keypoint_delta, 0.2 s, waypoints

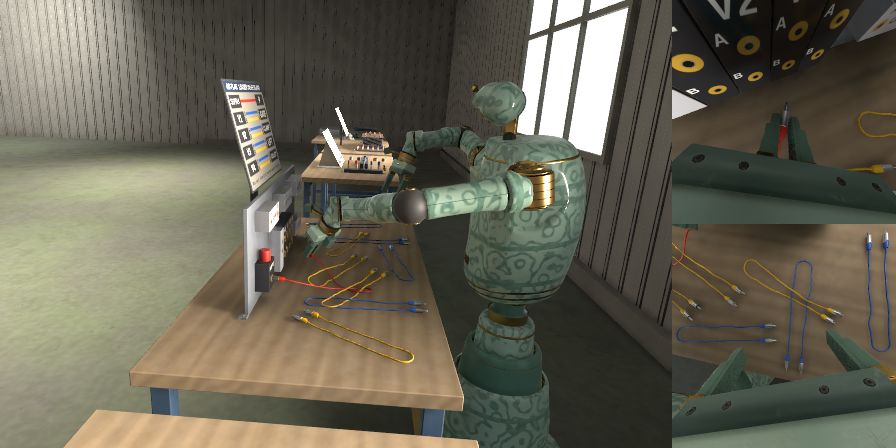R 222 361 1786, -39 91 -13, -32 0 95, 110. L -69 509 1481, -45 80 39, 65 0 76, 13. Base. Camera 1429, 1 27 96, 100 -4 0

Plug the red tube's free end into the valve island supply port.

R500500500 L506486485476501473498501489 B500500500
